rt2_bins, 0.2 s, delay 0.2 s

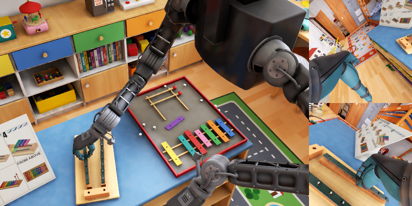R 562 -167 57, 6 -5 -100, 96 -27 7, 10, tips 15 33 124, 23 58 125, 6 57 125, -10 43 55. L 429 319 239, 0 0 -100, -100 0 0, 96, tips 15 12 123, 21 -106 124, 4 -106 125, -13 -107 122. Camera 716 664 1171, -36 -61 -71, -86 50 1

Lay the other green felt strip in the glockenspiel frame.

0 129 128 125 127 128 128 255 128 128 128 128 128 128 128 128 128 128 128 128 128 128 128 128 128 128 0 128 128 128 128 128 128 128 128 128 128 128 128
